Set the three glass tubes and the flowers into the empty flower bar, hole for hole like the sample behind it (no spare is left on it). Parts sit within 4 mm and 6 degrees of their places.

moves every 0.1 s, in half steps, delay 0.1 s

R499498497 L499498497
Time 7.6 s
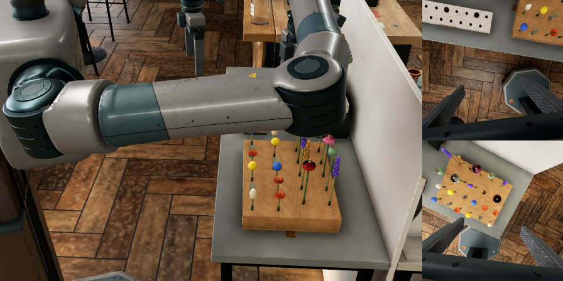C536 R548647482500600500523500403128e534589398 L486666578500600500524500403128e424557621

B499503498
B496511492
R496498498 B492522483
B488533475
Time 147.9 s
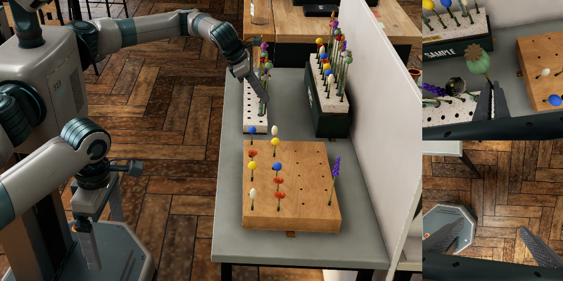C536 R442692420500600500483500401128e376646371 L544704587553584496492500400006e476664665

L493540514
L496522504
hold
hold
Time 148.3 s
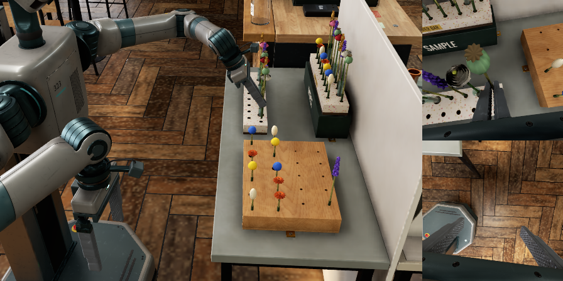C536 R442692420500600500483500401128e376647371 L543711590553585496492500400006e472667669

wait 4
L498498499
L499498497
hold
hold
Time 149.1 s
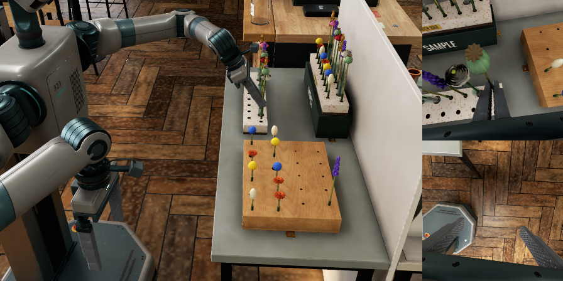C536 R442692420500600500483500401128e376647371 L543711590553585496492500400006e472667669

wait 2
L497506501503500499500
L497516501504500500500
L497530501
L499538502503500499500
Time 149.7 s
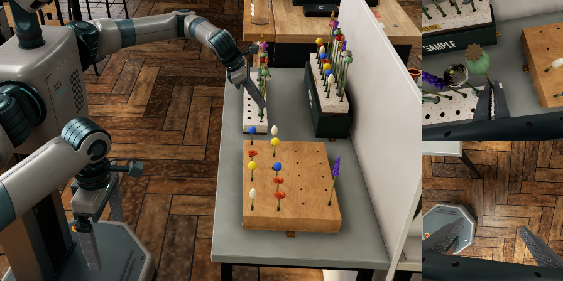C536 R442692420500600500483500401128e376647371 L543712590553585497492501400006e472667668

L499544502
L497544501
L497534501
L497522501
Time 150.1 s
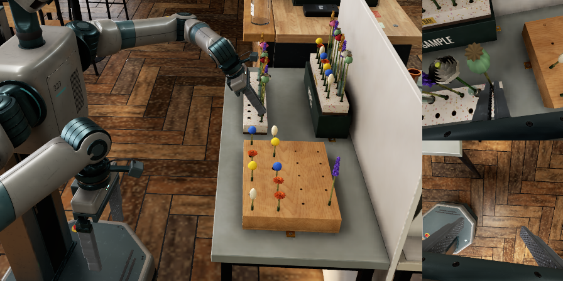C536 R442692420500600500483500401128e376647371 L543718590553585498492502400006e472671668

L499510502
L499504502500500500511
hold
hold
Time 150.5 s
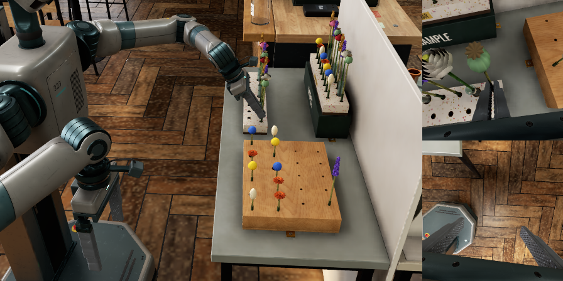C536 R442692420500600500483500401128e376647371 L543721590553585498492503400016e472672668

hold
hold
hold
hold
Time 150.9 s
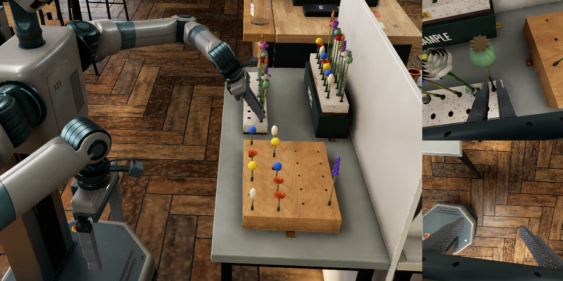C536 R442692420500600500483500401128e376647371 L543722590553585498492503400017e472672668

L477488502
L453476499
L429464481
L417458457499500497500e516486486
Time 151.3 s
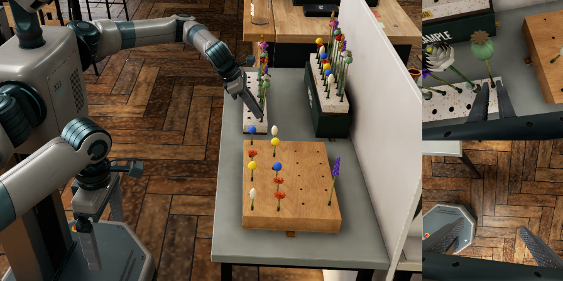C536 R442692420500600500483500401128e376647371 L539720590553585498492503400017e471672669

L416456416498500495500
L424456382498500490500
L434462358498500486500
L441464344498500481500e597510347
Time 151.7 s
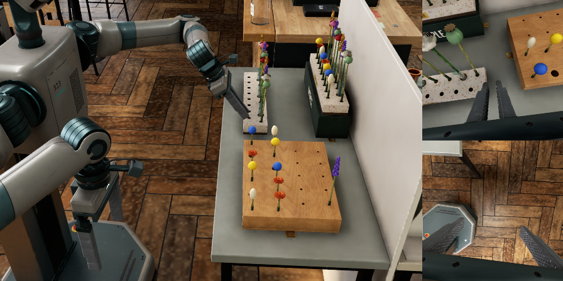C536 R442692420500600500483500401128e376647371 L527713576556583497492502400017e476671663

L447470336497500479500e599476335
L452474334497500479500e596434324
L458478332495500478500e585398310
L462484332497500479500e570378298
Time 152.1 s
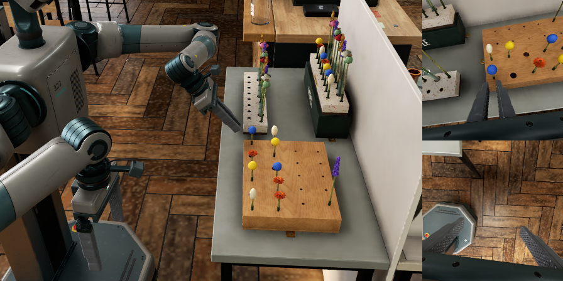C536 R442692420500600500483500401128e377646371 L519709550565576496493501400017e492669638

L471494332496500480500e549372292
L481502335496502485500e526390299
L501516349496502489500e510438326
Re502498501 L520530369e500484364
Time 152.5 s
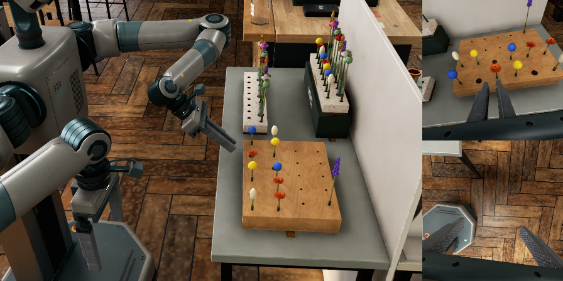C536 R442692420500600500483500401128e377647371 L514708523573568495493501400017e501650605

L532536409499500497500
L535538446
L527524477
L514512494
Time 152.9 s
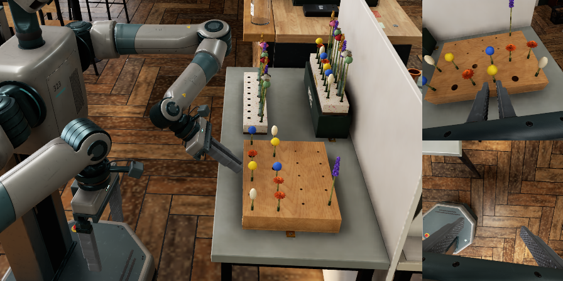C536 R442692420500600500483500401128e377646371 L519714508574567496493501400017e501648588

hold
hold
hold
hold
hold
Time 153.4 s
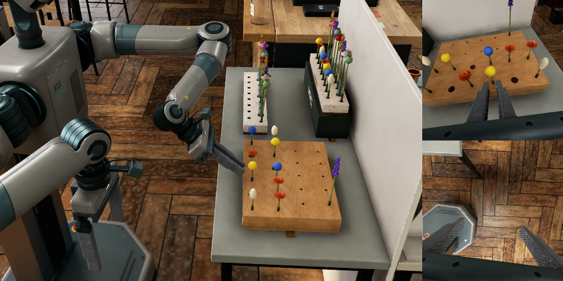C536 R442692420500600500483500401128e376646371 L520715508574567495493501400017e501649587

hold
L498498504
hold
L498498504
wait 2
L515514501
L531528500
L543538499
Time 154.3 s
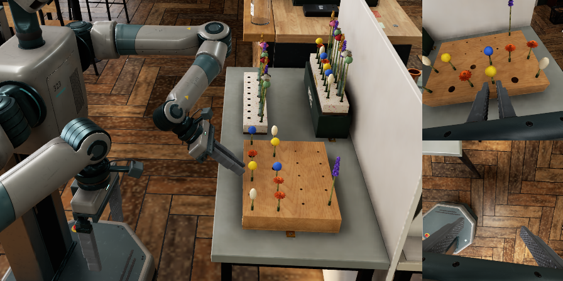C536 R442692420500600500483500401128e377646371 L521715508574567495493501400017e501650588

L540536500
L529524501
L517514502
hold
